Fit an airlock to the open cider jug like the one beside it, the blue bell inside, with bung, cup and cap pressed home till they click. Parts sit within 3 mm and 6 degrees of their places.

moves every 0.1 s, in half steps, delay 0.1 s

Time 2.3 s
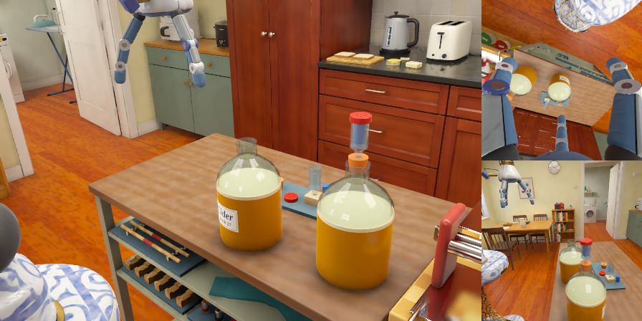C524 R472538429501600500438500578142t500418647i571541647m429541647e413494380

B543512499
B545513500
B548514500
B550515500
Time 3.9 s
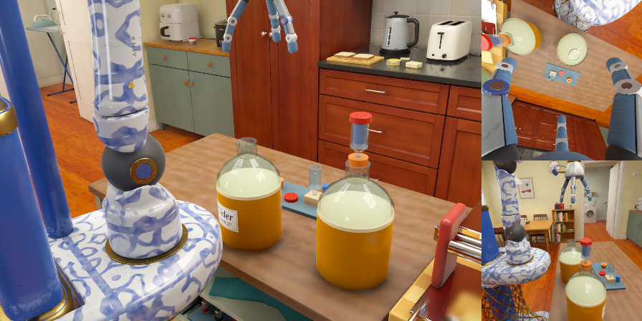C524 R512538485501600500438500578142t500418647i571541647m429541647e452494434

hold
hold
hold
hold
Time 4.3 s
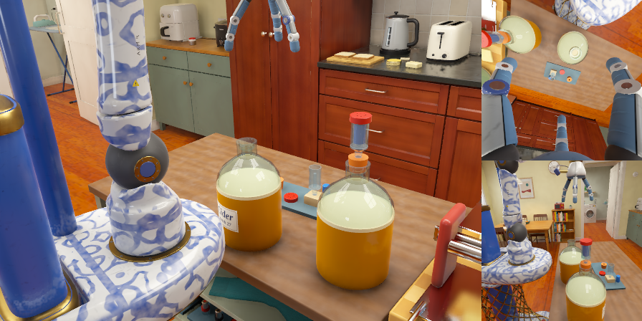C524 R512538485501600500438500578142t500418647i571541647m429541647e452494434

hold
hold
R501512508t500504500i496498500m504498500
R502530519t500510500i492495500m508495500
R506552532t500512500i490494500m510494500
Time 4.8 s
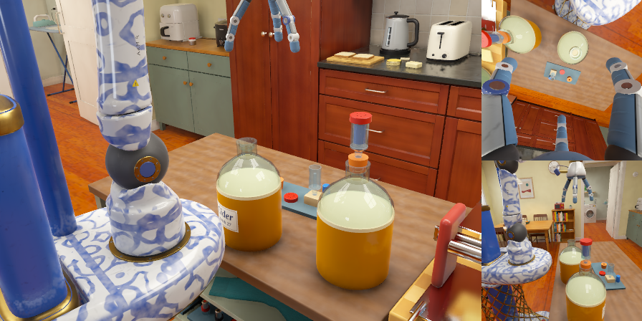C524 R513540486501600500438500578142t500421647i568539647m432539647e453494435

R506570543t500510500i491495500m509495500
R507586551t500507500i491495500m509495500
R507594556500498500500t500505500i491495500m509495500
R508594558t500505500i491495500m509495500
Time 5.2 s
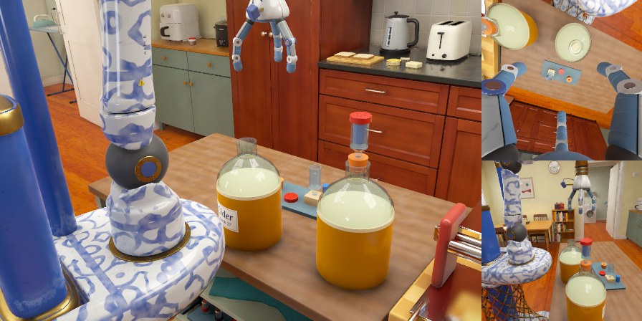C524 R514555496500600500438500578115t500434647i556533647m444533647e458495439

R508596558t500506500i491495500m509495500
R507594556t500507500i491495500m509495500
R507596556502498499500t500508500i491495500m509495500
R507596556t500508500i490494500m510494500
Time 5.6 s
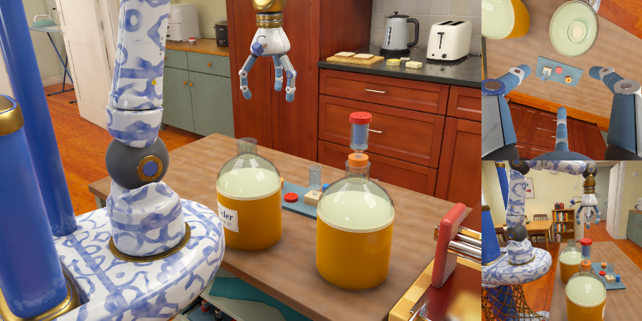C524 R515575507500600499437501578094t500441647i546526647m454526647e467498447

R510596557t500508500i490494500m510494500
R510596557502498499500t500508500i496498500m504498500
R509596555t500508500i496498500m504498500
R507596556t500510500
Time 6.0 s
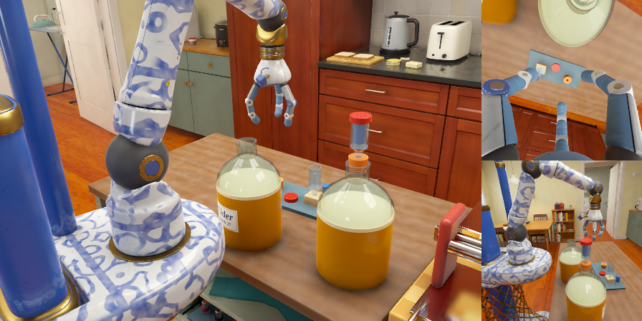C524 R517595519500600499436500577073t500451647i537521647m463521647e477504459

R508596558t500509498i486491496m515492496
R508598558t500502500i499499500m501499500
R509596555502498499500t500505499i496498499m504497499
R511596554t500500501i506504501m494503501
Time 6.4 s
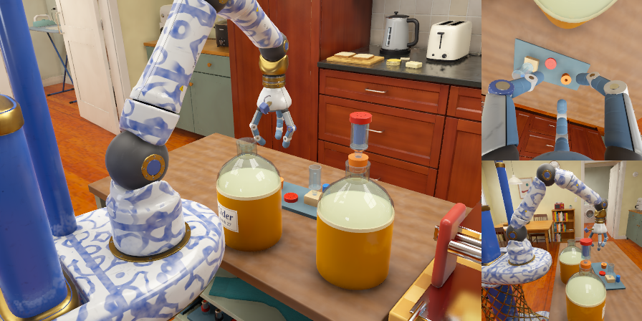C524 R519616531500600499436500576057t500459646i530517646m470517646e486515472

R509596555
R509592551
R507584545
R506564534
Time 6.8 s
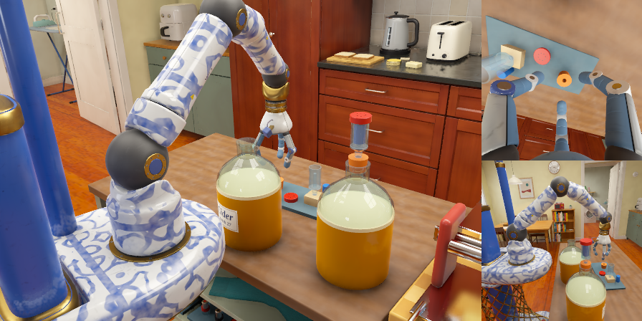C524 R521635542499600499435500576063t500460647i534520646m466519646e492529484

R505542522
R503520512
hold
hold
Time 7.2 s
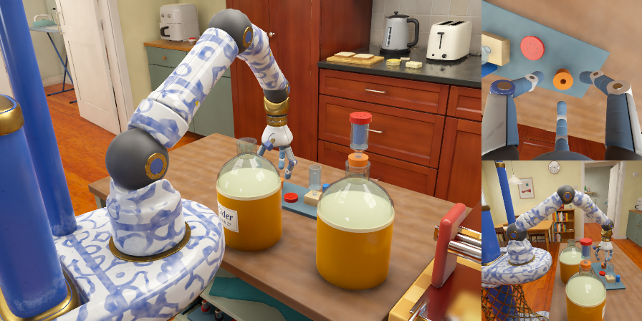C524 R521643546500600500435500576064t500460647i535520646m466520646e493533487

hold
hold
R499516503t500504499i498499500m502499500
R497532503t500506499i496498500m504498500
R497534503
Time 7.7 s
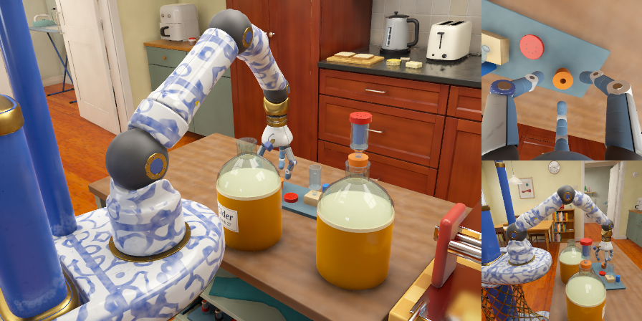C524 R521645546500600500435500576061t500462647i534520646m467519646e493535488

R499526503t500504500i496498500m504498500
R500514500t500504500i496498500m504498500
Rt500504500i496498500m504498500
Rt500504500i496498500m504498500
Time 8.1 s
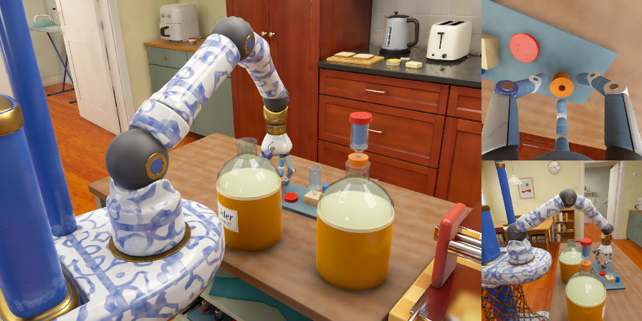C524 R521650547500600500435500576050t500468646i529517646m471517646e494537489

Rt500504500i497498500m504498500
Rt500504500i497497500m504498500
Rt500504500i497498500m504498500
Rt500504500i496498500m504498500
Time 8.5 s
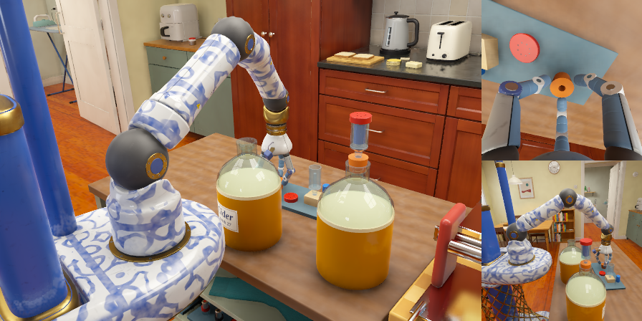C524 R521650547500600500435500576040t500473646i525515646m476514646e494537489

Rt500504500i496498500m504498500
Rt500499500i500500501m500499500
Rt500513495i483490492m517489492
Rt500526486i467481478m532481478
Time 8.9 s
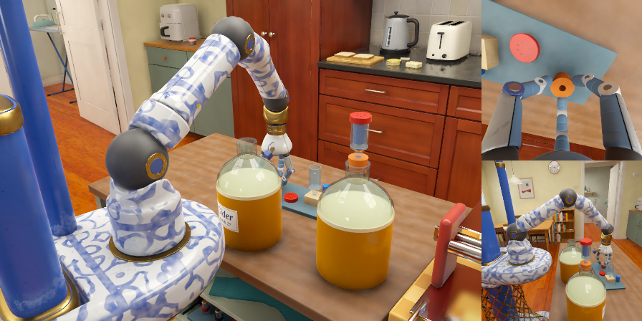C524 R521650547500600500435500576035t500475646i523513647m478513646e494537489

Rt500536478i459476465m541476465
R500498500t500534478i460477467m540477466
R499484498t500533479i460478468m538477468
R498464495
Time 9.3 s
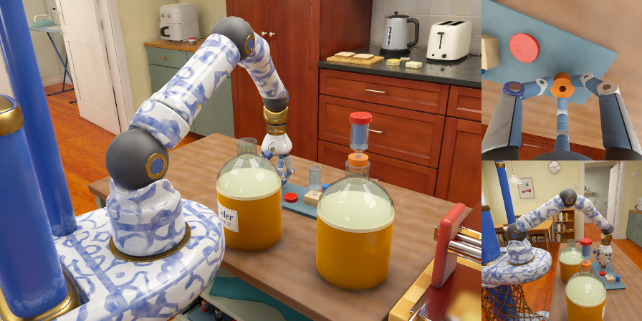C524 R521649547500600500435500576031t500477645i522511645m481513645e494536489

R494438485t500532480m537475468
R490418472
R485404461
R483400453
